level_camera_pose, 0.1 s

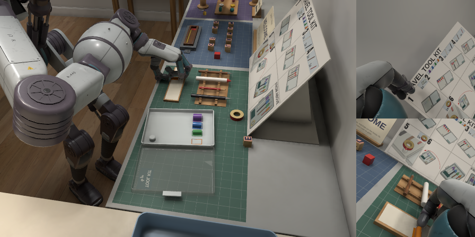R -35 639 924, 18 98 -3, 96 -18 -22, 17, tips 24 32 133, 25 85 135, 9 54 93. L 214 275 1074, 0 100 0, -78 0 62, 119, tips 21 14 152, 30 -130 154, 6 -130 154. Camera 643, -2 66 75, 100 3 0
R491660481518598497596482478017t500500500i500500500m500500500 L554569518500600500422500562119t500500500i500500500m500500500

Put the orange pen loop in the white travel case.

R491660481519598496595480477011t500505500i500496500
